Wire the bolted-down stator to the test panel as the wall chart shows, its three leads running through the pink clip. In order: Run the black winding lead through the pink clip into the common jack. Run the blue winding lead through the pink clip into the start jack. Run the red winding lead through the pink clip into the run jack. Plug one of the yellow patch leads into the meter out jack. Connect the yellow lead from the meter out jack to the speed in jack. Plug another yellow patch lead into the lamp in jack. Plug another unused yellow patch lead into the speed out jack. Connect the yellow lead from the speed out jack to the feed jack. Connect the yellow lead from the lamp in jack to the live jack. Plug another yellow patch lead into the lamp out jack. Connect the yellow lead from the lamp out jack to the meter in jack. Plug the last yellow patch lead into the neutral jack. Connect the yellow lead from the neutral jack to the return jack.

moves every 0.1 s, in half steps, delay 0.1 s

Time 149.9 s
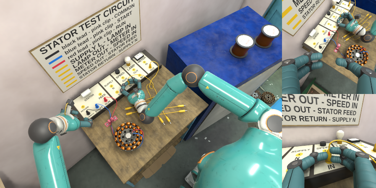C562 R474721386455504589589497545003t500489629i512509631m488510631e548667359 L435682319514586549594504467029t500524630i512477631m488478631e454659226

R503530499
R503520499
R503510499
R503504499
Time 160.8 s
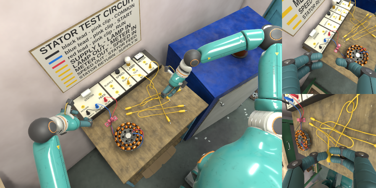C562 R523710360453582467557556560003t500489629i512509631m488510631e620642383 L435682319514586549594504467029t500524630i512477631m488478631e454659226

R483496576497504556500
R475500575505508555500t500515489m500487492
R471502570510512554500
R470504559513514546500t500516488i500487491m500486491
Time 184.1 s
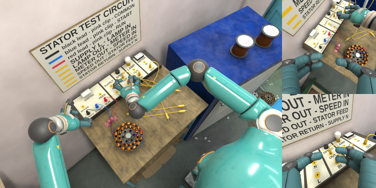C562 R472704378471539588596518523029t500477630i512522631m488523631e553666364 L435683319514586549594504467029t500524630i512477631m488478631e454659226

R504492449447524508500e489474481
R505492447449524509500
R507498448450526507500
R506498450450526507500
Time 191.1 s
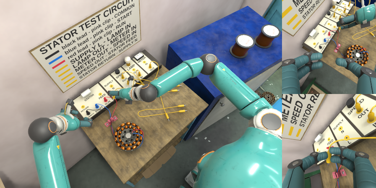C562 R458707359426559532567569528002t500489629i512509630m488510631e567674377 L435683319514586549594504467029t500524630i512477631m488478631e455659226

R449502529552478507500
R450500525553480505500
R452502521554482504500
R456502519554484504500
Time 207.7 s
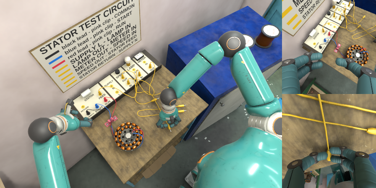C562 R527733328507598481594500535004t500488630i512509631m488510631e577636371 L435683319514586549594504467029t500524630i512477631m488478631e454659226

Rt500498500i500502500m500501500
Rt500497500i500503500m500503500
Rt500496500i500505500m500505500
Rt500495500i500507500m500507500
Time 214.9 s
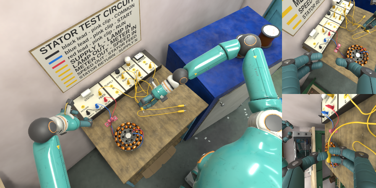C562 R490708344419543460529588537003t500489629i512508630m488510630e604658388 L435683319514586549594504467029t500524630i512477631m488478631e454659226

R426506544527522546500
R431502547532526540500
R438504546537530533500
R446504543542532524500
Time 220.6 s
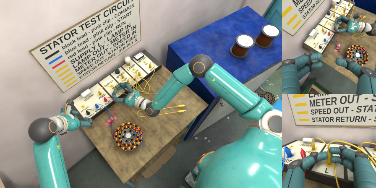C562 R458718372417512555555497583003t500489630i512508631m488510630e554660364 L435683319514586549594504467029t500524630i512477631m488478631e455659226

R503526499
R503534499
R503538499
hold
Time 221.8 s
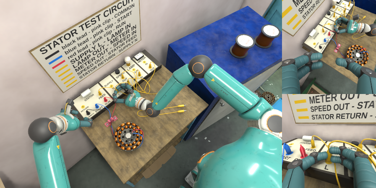C562 R459721372417513554554497584003t500489630i512508630m488510630e554661365 L435683319514586549594504467029t500524630i512477631m488478631e454659226

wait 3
R501504498t500517487i500487491m500485491
Rt500506495i500498496m500496496
Rt500493500i500510500m500508500
Rt500487501i500514500m500512500
R502502501t500485502i500515501m500513501
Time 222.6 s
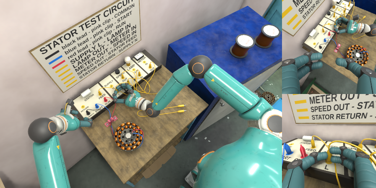C562 R459721372417512554554497584005t500488629i512510630m488511630e554661365 L435682319514586549594504467029t500524630i512477631m488478631e455658226

R502496501t500491501i500509501m500512501
R505488498t500497500i500503501m500509501
R511480492t500501499
R523470484i500499500m500499500
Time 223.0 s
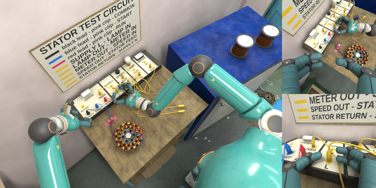C562 R459720372417513554554497584032t500475630i512523631m488525631e555660365 L435683319514586549594504467029t500524630i512477631m488478631e455659226

R535462477m500496500
R540458477493494501500
R538458481483486503500
R529464490473474505500
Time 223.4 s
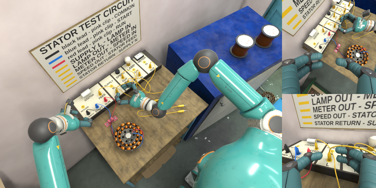C562 R466712367416513552553499585029t500476629i512522631m488524631e559653367 L435683319514586549594504467029t500524630i512477631m488478631e455658226

R523472498466466506500
R526478501463460504500
R533482500464454501500
R547488500471452495500
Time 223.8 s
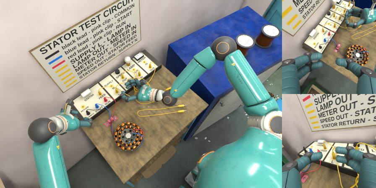C562 R472706365406520527531521592029t500477629i512522631m488523631e578648378 L435683319514586549594504467029t500524630i512477631m488478631e454659226

R556492498478450490500
R561494498487450481500
R564496502498452472500
R564498502507456466500
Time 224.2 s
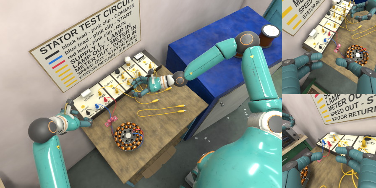C562 R484704364405530489501535594029t500477629i512522631m488523631e603651387 L435682319514586549594504467029t500524630i512477631m488478631e454659226

R557500501516460461500
R547502498522464459500
R541504497524468458500
R535510497525472457500
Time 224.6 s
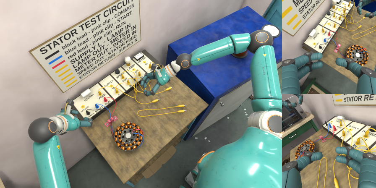C562 R497704364423556468482528594029t500477629i512522631m488523631e613649386 L435682319514586549594504467029t500524630i512477631m488478631e454659226

R530514497529476454500
R526518497530478452500
R520522496530482452500
R515530496529484454500
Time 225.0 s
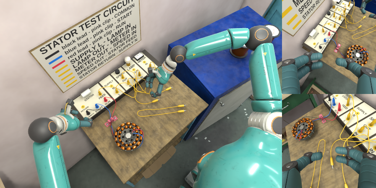C562 R505708363453583471472517594029t500477629i512522631m488523631e604640382 L435683319514586549594504467029t500524630i512477631m488478631e455658226

R511536496530486452500
R507542495531488453500
R503544495531490455500e400486450
R502546496524494463500e415496455
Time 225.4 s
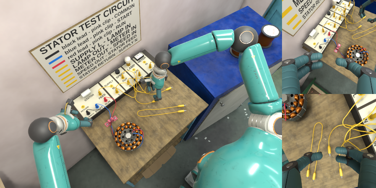C562 R508715363488599489466506594029t500477629i512522631m488523631e586635375 L435683319514586549594504467029t500524630i512477631m488478631e455658226

R501546498519496474500
R500538500511496485500
R501526498505498494500
R500512500
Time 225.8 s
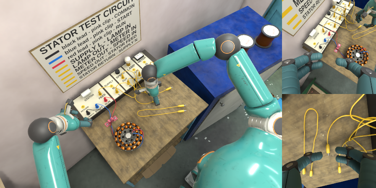C562 R509725363509600503463501593029t500477629i512522631m488523631e571636368 L435683319514586549594504467029t500524630i512477631m488478631e455658226

hold
hold
hold
R503508499t500504500i500495500m500495500
R506518496
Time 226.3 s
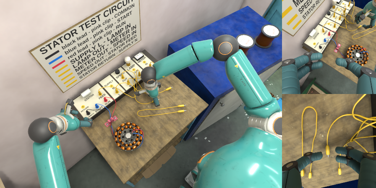C562 R509726363510599504463500593029t500477629i512522631m488523631e570637368 L435683319514586549594504467029t500524630i512477631m488478631e455658226

R508526497m500495500
R506528496t500503500
R504526497t500503498i500496498m500496498
R503520499500498500500t500501500i500499500m500499500
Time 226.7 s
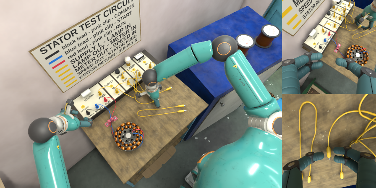C562 R510731362510599504463500593020t500481630i512518631m488518631e570639369 L435683319514586549594504467029t500524630i512477631m488478631e455658226

R500512500t500503498i500496498m500496498
R500508500t500500501i500501501m500501501
R500506500
Ri500502501
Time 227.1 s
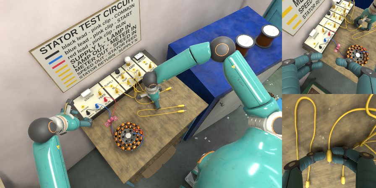C562 R510734362509599504462500593014t500483628i512515630m488515629e569640369 L435683319514586549594504467029t500524630i512477631m488478631e455658226

hold
Ri500502501
Rt500505500i500497501m500496500
Ri500496501m500495500
Rt500505500m500495500
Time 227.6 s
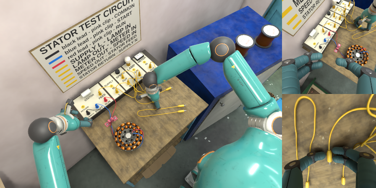C562 R510735362509599504462500593013t500485630i512515630m488515631e569640369 L435683319514586549594504467029t500524630i512477631m488478631e455658226

Rt500504500i500495500m500495500
Ri500495500m500495500
Rt500499499i500500501m500499499
Rt500506495i500496497m500494496
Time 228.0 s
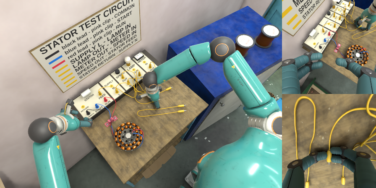C562 R510735362509599504462500593006t500488630i512511631m488511631e569640369 L435683319514586549594504467029t500524630i512477631m488478631e455658226

Rt500513490i500490494m500489493
R500500500t500518487i500486491m500485491
R500494500t500518488i500485491m500485491
R500488500m500484491
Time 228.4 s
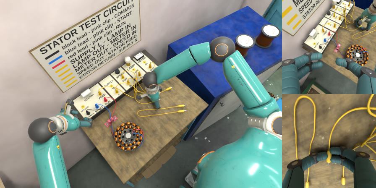C562 R510735362510599504462500593003t500489628i512509629m488510630e569641369 L435683319514586549594504467029t500524630i512477631m488478631e455658226

R500476500
R498466499e508480493
R498466499t500518487i500485491e506480492
R500474500
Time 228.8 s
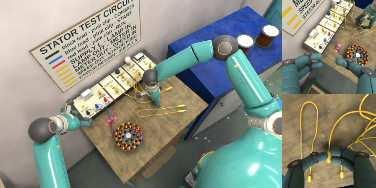C562 R510729362509599504462500593003t500489629i512509630m488510630e571638369 L435683319514586549594504467029t500524630i512477631m488478631e454659226

R499484502
hold
R500500500
hold
R500498500
R505492503497502507500
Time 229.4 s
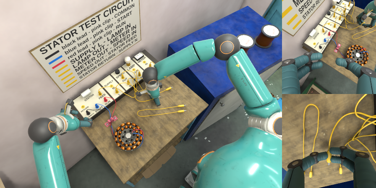C562 R510726362509599504462500593003t500489629i512509630m488510630e571636368 L435683319514586549594504467029t500524630i512477631m488478631e454659226

R509482504492504516500
R514468507487506527500
R516458512484508539500
R515454516480510546500
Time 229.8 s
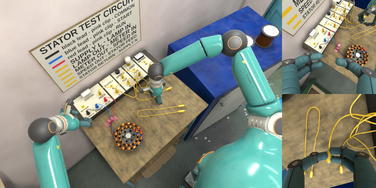C562 R512723363498600498465501593003t500489629i512509630m488510630e581634372 L435683319514586549594504467029t500524630i512477631m488478631e454659226

R514456518478510547500e618510536
R508462521477512549500e614520530
R502468523477516549500
R499474526478516547500
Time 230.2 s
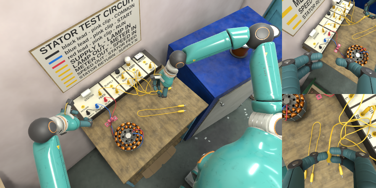C562 R513713366463592485471504596003t500489629i512509630m488510630e606636380 L435682319514586549594504467029t500524630i512477631m488478631e454659226

R495478529478518547500
R489482532478520547500
R484488534478522545500
R478492536480524546500
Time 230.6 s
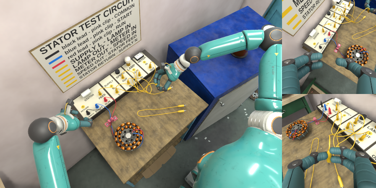C562 R511707373428566478483513598003t500489629i512509630m488510630e626648385 L435683319514586549594504467029t500524630i512477631m488478631e454659226

R473494538483526545500
R470498539487528540500
R468502538491530538500
R462504542493532537500
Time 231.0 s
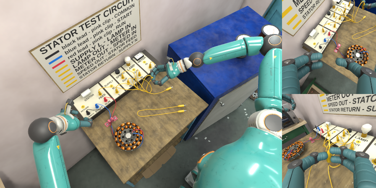C562 R505705381410541486495521598003t500489629i512509630m488510630e629657387 L435683319514586549594504467029t500524630i512477631m488478631e454659226

R455504547495538538500
R451502552501542534500e449546513
R450504554507546528500e430538511
R449506551513548519500
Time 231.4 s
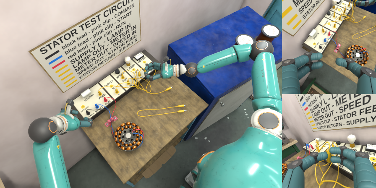C562 R496705391402515511515525596003t500489629i512509630m488510630e622669390 L435682319514586549594504467029t500524630i512477631m488478631e455658226

R451504547518550509500
R452504544521552499500e401500495
R458504537520550490500e398492487
R465504527518546480500
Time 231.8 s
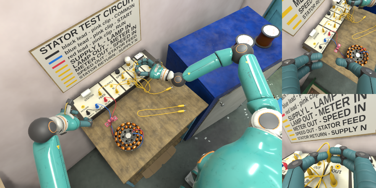C562 R485706403412503547546517587003t500489629i512509630m488510630e603673390 L435682319514586549594504467029t500524630i512477631m488478631e454659226

R473510520517540475500
R481516513511530477500
R488522506507520481500
R496524503503512488500
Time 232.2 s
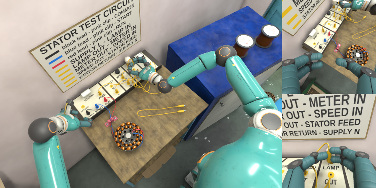C562 R480708408430508571571498571003t500489629i512509630m488510630e586672386 L435683319514586549594504467029t500524630i512477631m488478631e455658226

R498518499
R500512500
hold
hold
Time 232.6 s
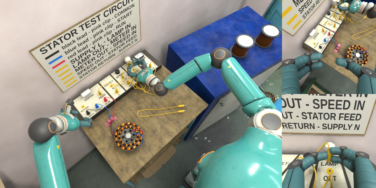C562 R479713409434511574574493567003t500489629i512509630m488510630e582674385 L435683319514586549594504467029t500524630i512477631m488478631e455658226

R500506500
R502512501
R504520502501500498500
R504520502
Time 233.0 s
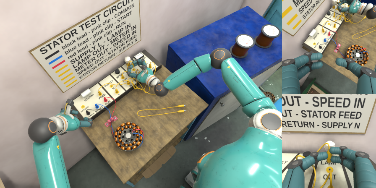C562 R479714409434511574574493567003t500489629i512509630m488510630e582674385 L435683319514586549594504467029t500524630i512477631m488478631e455658226

R502520501
R500518500
R500514500
R500512500
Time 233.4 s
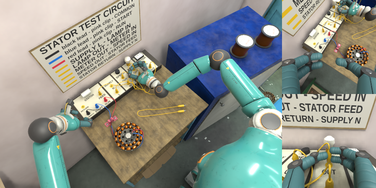C562 R480718409434511574574493567003t500489629i512509630m488510630e582677385 L435682319514586549594504467029t500524630i512477631m488478631e455658226

hold
hold
hold
R503514499
R503518499
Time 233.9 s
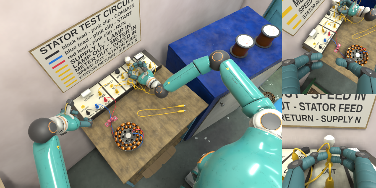C562 R480718409434510574574493567003t500489629i512509630m488510630e581677385 L435683319514586549594504467029t500524630i512477631m488478631e455658226

R503522499
R503528499
R503534499
R503538499
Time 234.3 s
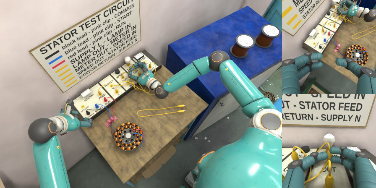C562 R480720409434509575574493567003t500489629i512509630m488510630e581678385 L435682319514586549594504467029t500524630i512477631m488478631e455658226

hold
hold
R502518501
R502506501
